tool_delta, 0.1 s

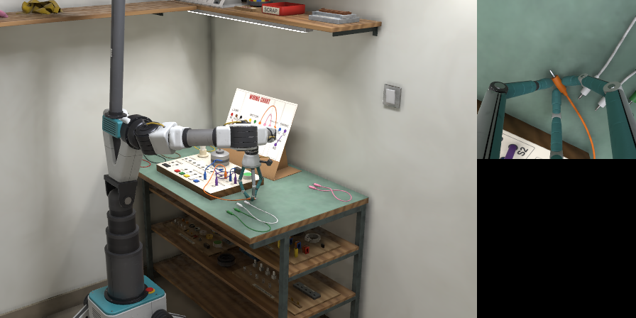R 53 1103 2566, 0 100 0, -77 0 -64, 14, tips 0 -13 199, 15 7 200, -9 5 200. Base. Camera 1935, 0 34 94, 100 0 0

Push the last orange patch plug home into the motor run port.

R501499502500500500487t500506498i490495497m509495496 B500500500
